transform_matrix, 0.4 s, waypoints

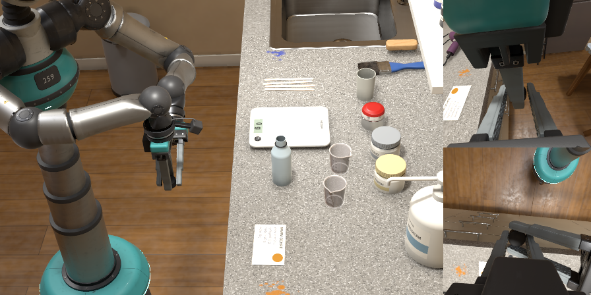R 459 63 151, 1 0 -100, -71 71 -1, 30. L 461 63 149, 61 -59 -53, -70 -71 -2, 35. Camera 1538 -603 1333, -60 46 -66, 66 75 -8
right matrix: -0.705 -0.709 0.011 0.459 -0.709 0.705 -0.003 0.063 -0.005 -0.010 -1.000 0.151; gripper: 0.030
left matrix: 0.370 -0.703 0.607 0.461 -0.385 -0.711 -0.589 0.063 0.845 -0.016 -0.534 0.149; gripper: 0.035

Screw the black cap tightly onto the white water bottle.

right matrix: -0.705 -0.709 0.011 0.460 -0.709 0.705 -0.002 0.063 -0.006 -0.009 -1.000 0.159; gripper: 0.000
left matrix: 0.369 -0.706 0.604 0.459 -0.387 -0.708 -0.591 0.065 0.845 -0.015 -0.535 0.146; gripper: 0.053
